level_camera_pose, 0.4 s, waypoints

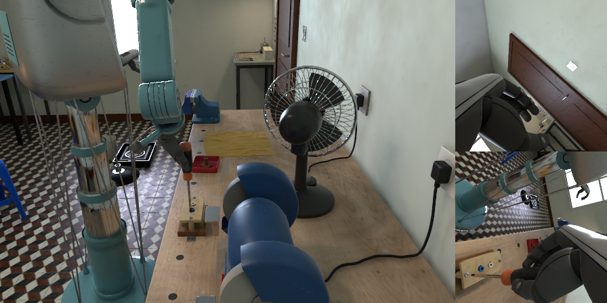R -109 369 777, 40 90 19, -46 2 89, 21, tips 20 29 124, 21 64 125, 4 65 125. L -388 323 1705, 42 65 63, -44 75 -49, 31, tips 15 -24 124, 21 -70 126, 4 -70 125. Base. Camera 577, -1 41 91, 100 2 0
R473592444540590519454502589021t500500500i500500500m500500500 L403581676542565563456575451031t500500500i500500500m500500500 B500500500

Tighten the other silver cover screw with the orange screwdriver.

R473593444537590523444502583006t501518494i500488497m500495498 Li500499500
